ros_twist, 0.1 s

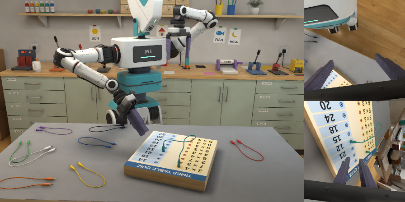R 593 -290 145, 69 24 -68, 68 10 72, 28. L 277 129 413, 0 0 -100, 0 100 0, 128. Base. Camera 1597 -873 660, -81 50 -30, 53 85 1

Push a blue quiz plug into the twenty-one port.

right_twist: {linear: {x: -0.133, y: -0.038, z: -0.045}, angular: {x: -0.79, y: -0.11, z: 0.92}}
right_gripper: {position: 0.028}
left_twist: {linear: {x: 0.000, y: 0.000, z: 0.000}, angular: {x: 0.00, y: 0.00, z: 0.00}}
left_gripper: {position: 0.128}
cmd_vel: {linear: {x: 0.000, y: 0.000}, angular: {z: 0.00}}
